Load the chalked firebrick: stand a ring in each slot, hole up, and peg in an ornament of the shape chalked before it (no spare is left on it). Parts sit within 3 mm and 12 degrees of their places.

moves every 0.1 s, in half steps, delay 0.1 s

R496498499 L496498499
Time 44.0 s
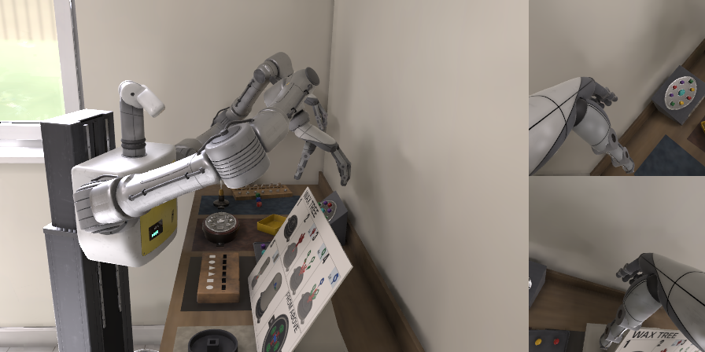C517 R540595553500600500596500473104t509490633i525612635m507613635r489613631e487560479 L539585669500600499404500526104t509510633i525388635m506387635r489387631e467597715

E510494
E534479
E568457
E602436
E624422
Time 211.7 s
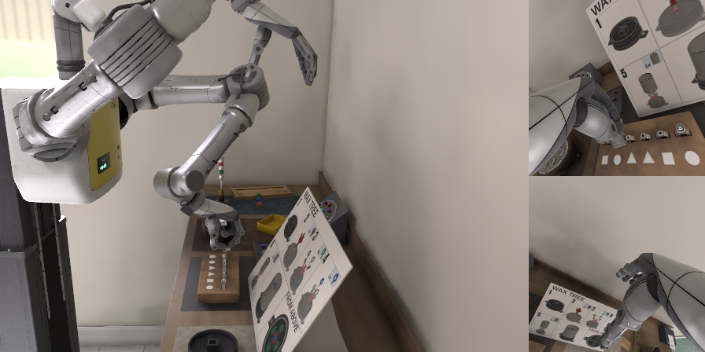C517 R508525501500600500600500493104t509490633i525612635m507613635r489613631e452509430 L479640536513599502407513466000t518460622i519438624m507453576r489457568e489541576

L492510451498530499500
L493514461498524499500
L495518475498514499500
L496522487497508501500
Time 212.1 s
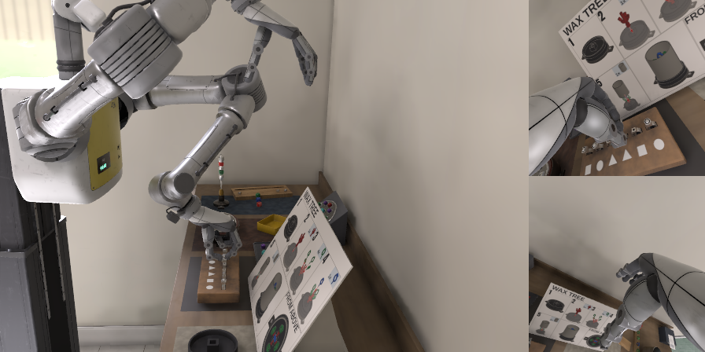C517 R508525501500600500600500493104t509490633i525612635m507613635r489613631e452509430 L478643526513599500402513484000t518460622i519438624m507453576r489457568e487541570

hold
L499504502
hold
hold
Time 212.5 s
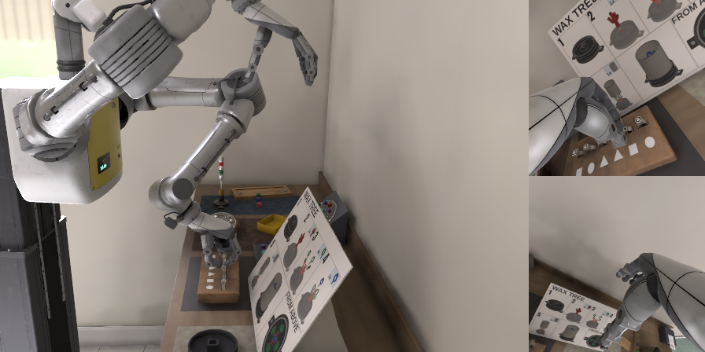C517 R508525502500600500600500493104t509490633i525612635m507613635r489613631e452509430 L478645524513599498402512486000t518460622i519438624m507453576r489457568e487543570

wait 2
L498500504
L499500506
L499500506
hold
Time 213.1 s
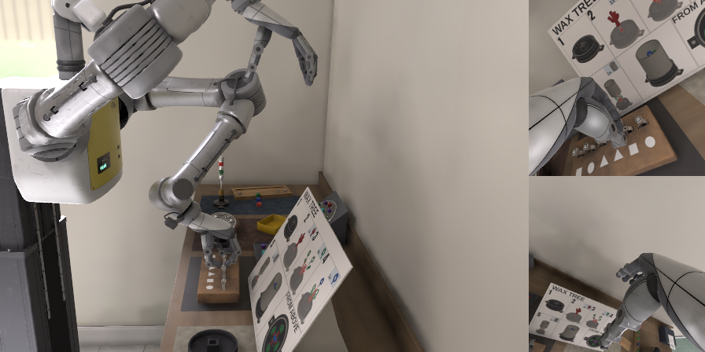C517 R508525501500600500600500493104t509490633i525612635m507613635r489613631e452509430 L478645525513599498402512486000t518460622i519438624m507453576r489457568e487543570

hold
L501508503496502503500
L501518503493504505500
L500520504494502503500
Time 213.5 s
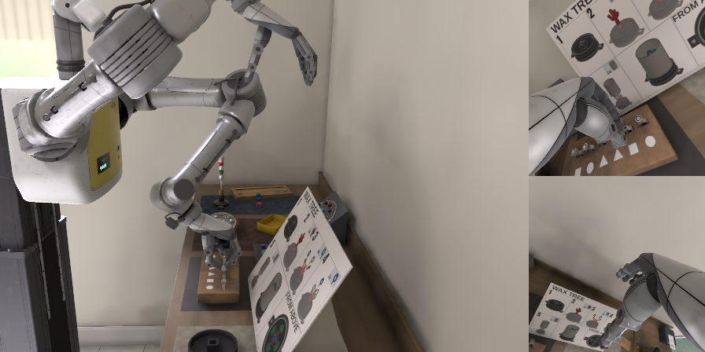C517 R508525501500600500600500493104t509490633i525612635m507613635r489613631e452509430 L478647525511599496401510487000t518460622i519438624m507453576r489457568e488544572

L501512503
L499508502
L497506501
L497504501
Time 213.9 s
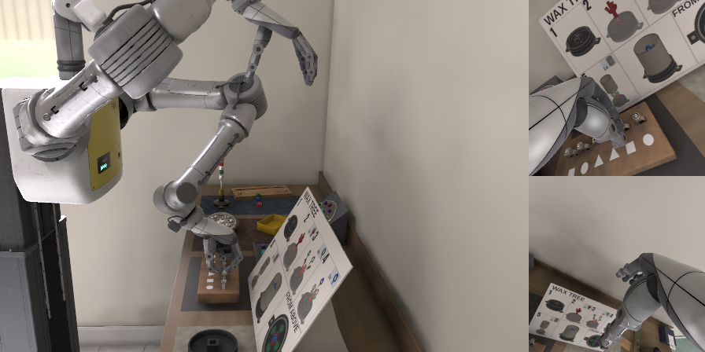C517 R508525501500600500600500493104t509490633i525612635m507613635r489613631e452509430 L479650525511599495401510487000t518460622i519438624m507453576r489457568e488546572

L499504502
L499502502
L498502504
hold
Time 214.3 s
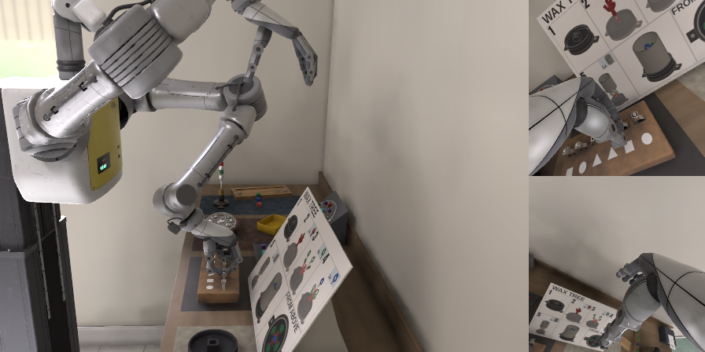C517 R508525501500600500600500493104t509490633i525612635m507613635r489613631e452509430 L479651525510599495401510487000t518460622i519438624m507453576r489457568e488547572

hold
hold
hold
L499500502t500499500i501502500
Lt500500501i500501500
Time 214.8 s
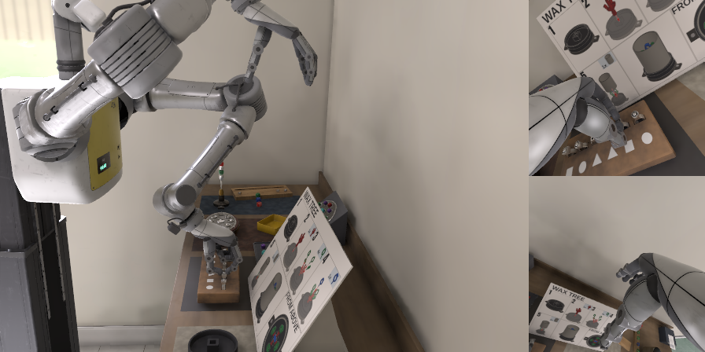C517 R508525501500600500600500493104t509490633i525612635m507613635r489613631e452509430 L479651525510599495401510487000t518460622i519438624m507453576r489457568e488547572

Lt500501500i500499500
L497496501
L499484502t500502500i500498500
L500470504t500502500i500497500m500500501r500500501
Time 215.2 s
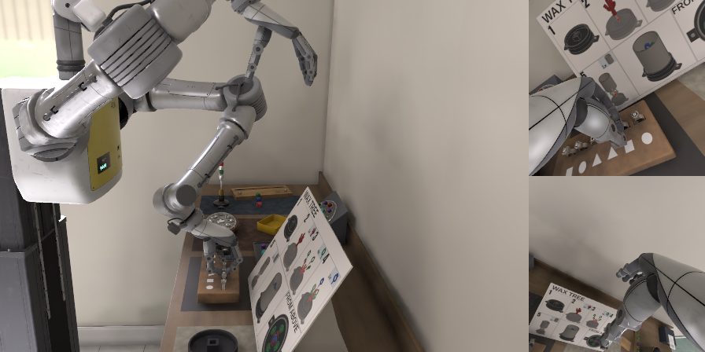C517 R508525501500600500600500493104t509490633i525612635m507613635r489613631e452509430 L479651525510599495401510487000t518461623i519438624m507453576r489457568e488546572

L509456514498494499500t499505500i499494500m500500502r500500502
L518446525500488500500t499507500i499493500m500500502r500500502
L539448547500478500500m500500502r500500502
L552458565500470500500
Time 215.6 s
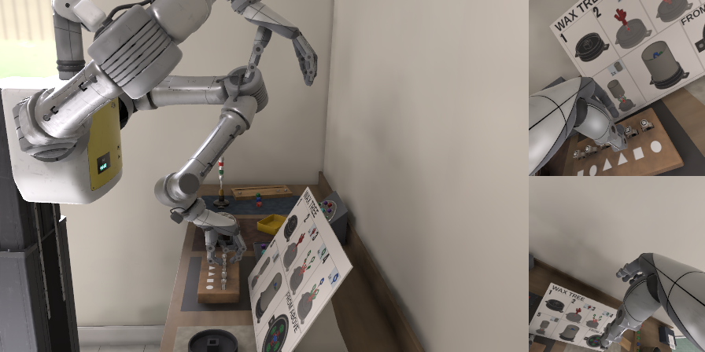C517 R508525501500600500600500493104t509490633i525612635m507613635r489613631e452509430 L482641528511599495402510481009t517467623i518431624m507454578r489457570e490538579

L560470576500464500500m500499501
L560480579502460501500
L555490580502460501500m500500501
L551494580503460499500
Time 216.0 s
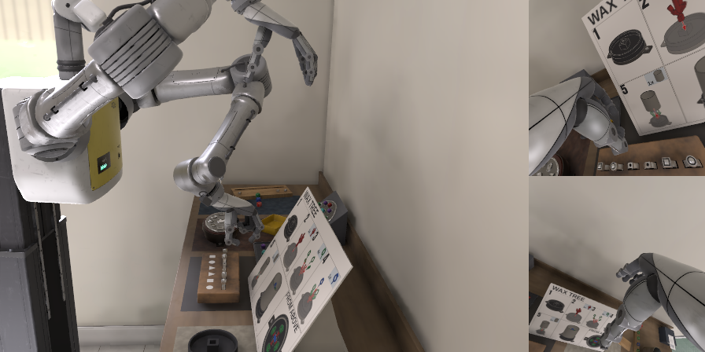C517 R508525502500600500600500493104t509490633i525612635m507613635r489613631e452509430 L494636544511599498410509457012t516469623i518429624m507453580r489457571e492534594

L548498581503462499500
L546498580501462498500
L543498581500460500500
L539498581502460501500
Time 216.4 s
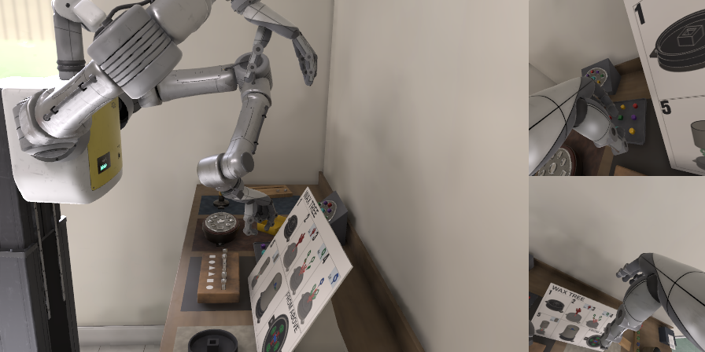C517 R508525501500600500600500493104t509490633i525612635m507613635r489613631e452509430 L504636560512599502425510434011t516469623i518429624m507453580r489457571e493534607

L534500581502460501500
L533500580503462499500
L528498580503462499500
L526498581500462500500
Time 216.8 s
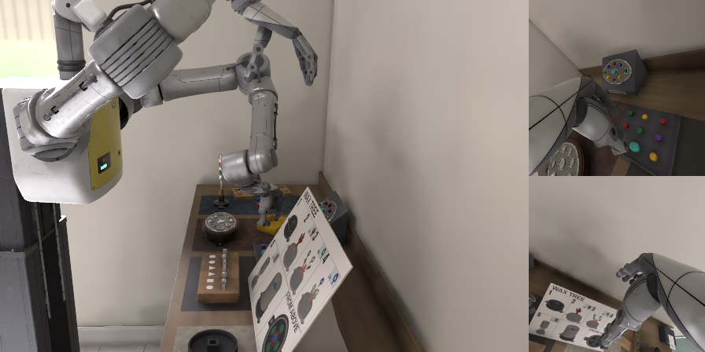C517 R508525502500600500600500493104t509490633i525612635m507613635r489613631e452509430 L512636577510599506447510416011t516469623i518429624m507453580r489457571e492535619

L522498579500462500500
L519498580502462501500
L515498580502460501500
L512498581500460500500
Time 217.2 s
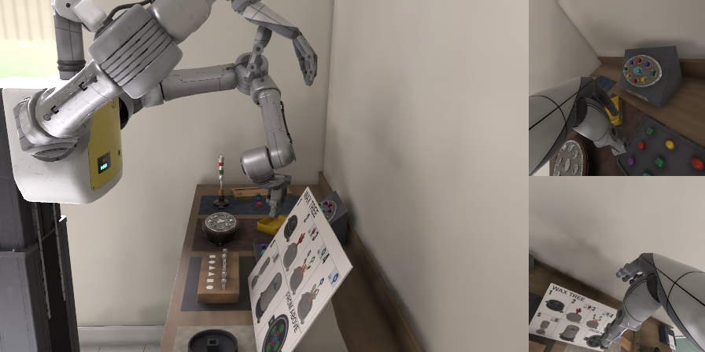C517 R508525502500600500600500493104t509490633i525612635m507613635r489613631e452509430 L516636593507599508472510405011t516469623i518429624m507453580r489457571e490536630

L508498581500462500500
L503498581502462501500
L500498581502462501500
L499498580502462501500
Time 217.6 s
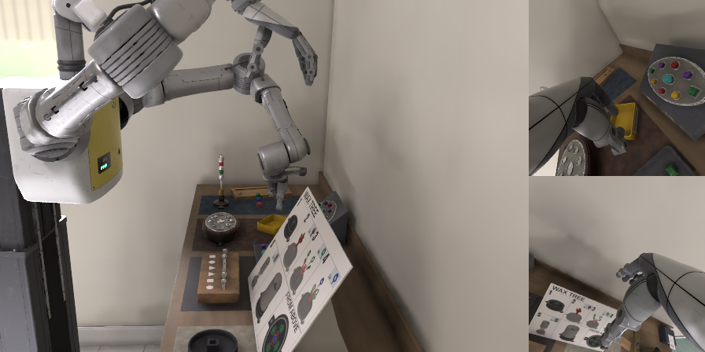C517 R508525502500600500600500493104t509490633i525612635m507613635r489613631e452509430 L518635610504599510499510401011t516469623i518429624m507453580r489457571e487538641

L494500580502462501500
L492498581500460500500
L487498581500460500500
L485498580502462501500
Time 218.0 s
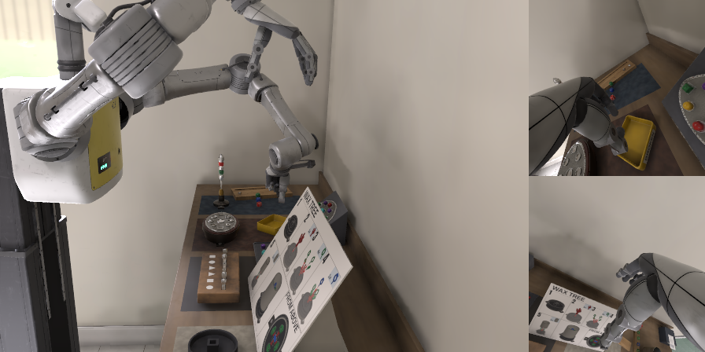C517 R508525502500600500600500493104t509490633i525612635m507613635r489613631e452509430 L517635626501599511527510404011t516469623i518429624m507453580r489457571e482539652

L481498580502462501500
L476498580500462500500
L474498581500460500500e471502543
L470498579500462500500
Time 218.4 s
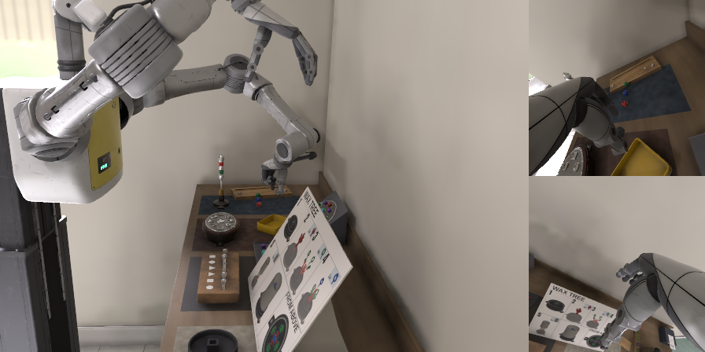C517 R508525502500600500600500493104t509490633i525612635m507613635r489613631e452509430 L513636643498599511552510415011t516469623i518429624m507453580r489457571e475539662

L467498580502462501500
L462498582501462503500
L459498583499460502500
L456498581500460500500
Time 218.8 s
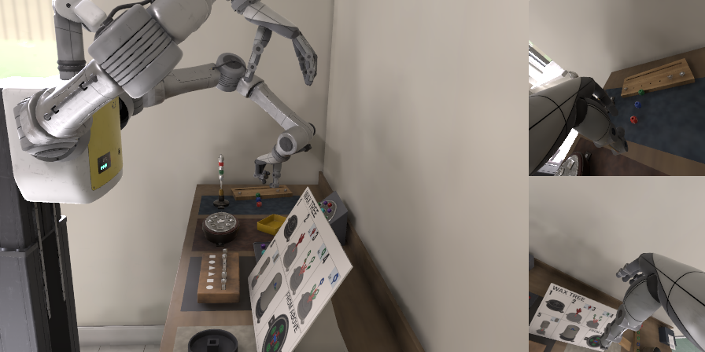C517 R508525502500600500600500493104t509490633i525612635m507613635r489613631e452509430 L506635660494599510573511432011t516469623i518429624m507453580r489457571e467540672

L453498582500462500500
L450500580500462500500
L447506581500462500500
L442516580500462500500
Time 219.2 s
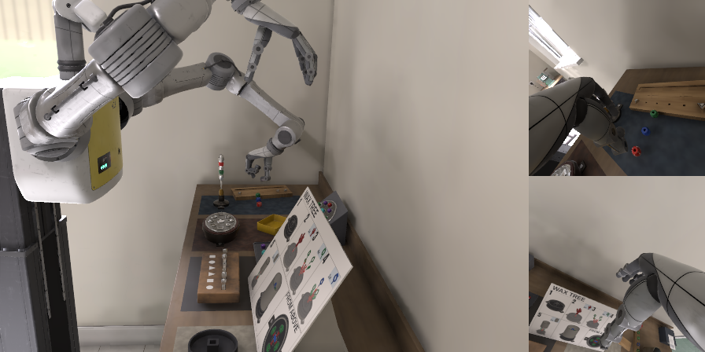C517 R508525502500600500600500493104t509490633i525612635m507613635r489613631e452509430 L496636677492599507589511455011t516469623i518429624m507453580r489457571e457541682

L442532578499462502500
L443546572500466500500
L456558554500474500500
L469560534500484500500e507536499
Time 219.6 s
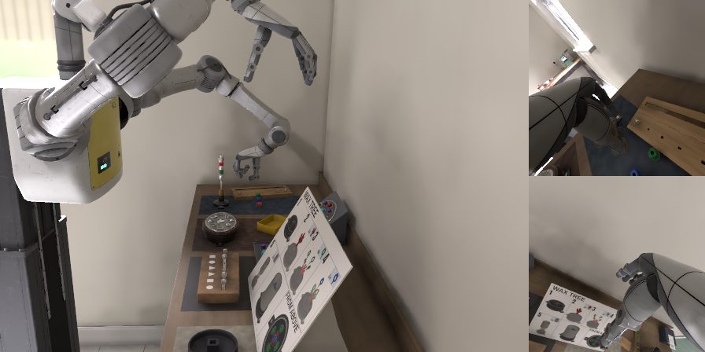C517 R508525502500600500600500493104t509490633i525612635m507613635r489613631e452509430 L485644692490599504597511479011t516469623i518429624m507453580r489457571e449546688

L485552512500492500500
L494536503
L496520498
hold
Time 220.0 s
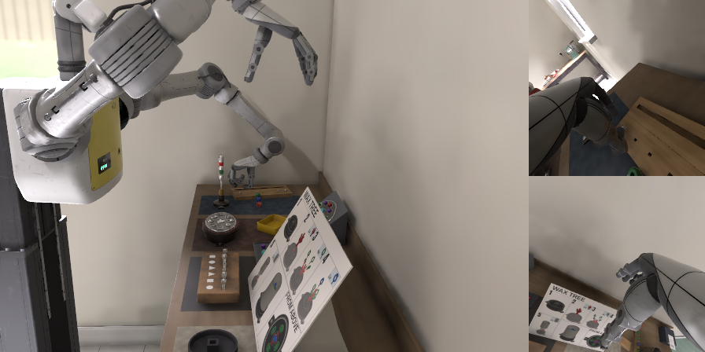C517 R508525502500600500600500493104t509490633i525612635m507613635r489613631e452509430 L483654696489599503598511484011t516469623i518429624m507453580r489457571e451551687

hold
hold
hold
hold
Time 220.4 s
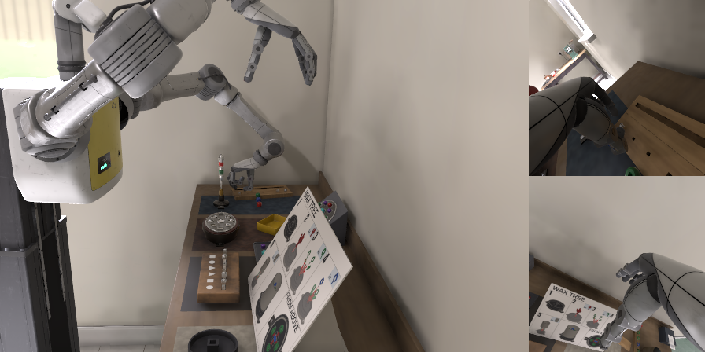C517 R508525502500600500600500493104t509490633i525612635m507613635r489613631e452509430 L482654696489599504598511484011t516469623i518429624m507453580r489457571e451551687

hold
L497496496
hold
L497496496
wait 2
L498502499
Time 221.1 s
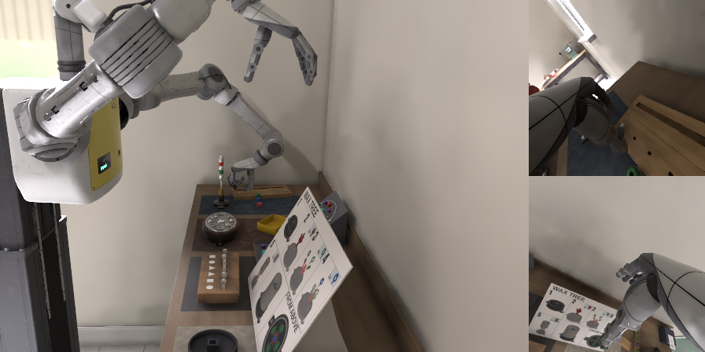C517 R508525502500600500600500493104t509490633i525612635m507613635r489613631e452509430 L482654695489599504598511484011t516469623i518429624m507453580r489457571e451550687

L498508499
L498510499
L496510498
L497506496
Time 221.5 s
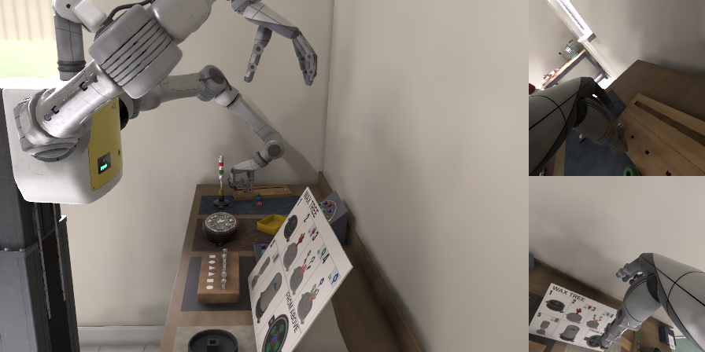C517 R508525502500600500600500493104t509490633i525612635m507613635r489613631e452509430 L482657695489599504598511484011t516469623i518429624m507453580r489457571e452552686

L497504496
L499500497
hold
hold
hold
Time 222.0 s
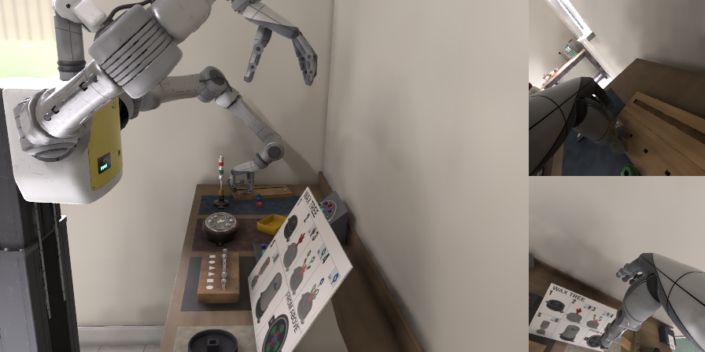C517 R508525502500600500600500493104t509490633i525612635m507613635r489613631e452509430 L482657695489599504598511484011t516469623i518429624m507453580r489457571e452552686

Lt501496500i500504500
Lt501494500i500506500
Lt501494500i500506500
Lt501494500i501506500
Lt501494500i501506500
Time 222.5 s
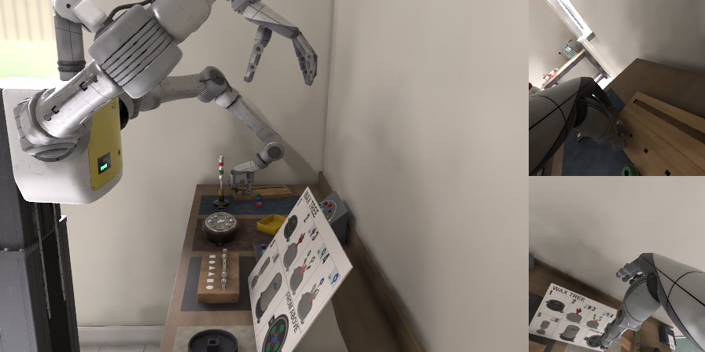C517 R508525502500600500600500493104t509490633i525612635m507613635r489613631e452509430 L482657695489599504598511484001t518462623i519436625m507453580r489457571e452552686

Lt501494499i501506499
Lt501494500i500502499
Lt500497499i500504498m500500499
Lm500500498r500500498
